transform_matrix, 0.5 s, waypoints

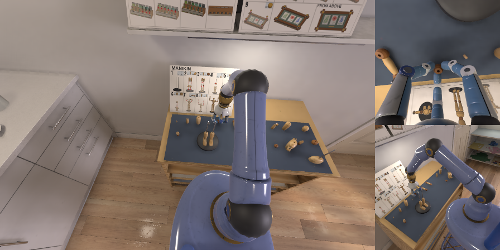R 586 6 33, 0 0 -100, 61 79 0, 17, tips 0 -15 147, 15 9 147, -15 9 146. Base. Camera 12 157 790, 57 5 -82, 9 -100 0
matrix: -0.794 0.609 -0.001 0.586 0.609 0.794 0.001 0.006 0.002 0.000 -1.000 0.033; gripper: 0.017; thumb: 0.000 -0.015 0.147; index: 0.015 0.009 0.147; middle: -0.015 0.009 0.146
base: 0.000 0.000 0.000

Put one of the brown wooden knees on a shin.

matrix: -0.793 0.609 -0.002 0.571 0.609 0.793 0.002 0.017 0.002 0.000 -1.000 0.151; gripper: 0.002; thumb: 0.000 -0.009 0.144; index: 0.007 0.004 0.143; middle: -0.008 0.004 0.143
base: 0.000 0.000 -0.001
